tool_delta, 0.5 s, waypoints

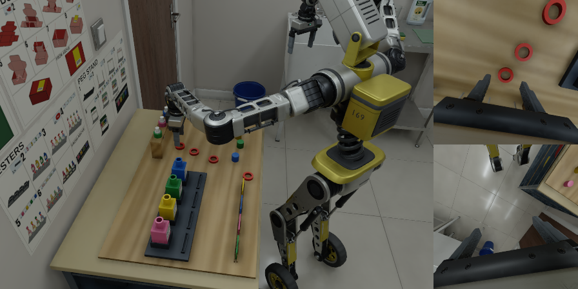R 373 604 1388, 0 100 0, -82 0 -57, 110. L -130 841 1049, 0 100 0, -13 0 -99, 63. Base. Camera 899, 1 64 77, 100 -2 0

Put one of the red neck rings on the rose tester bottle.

L501500535500500500500
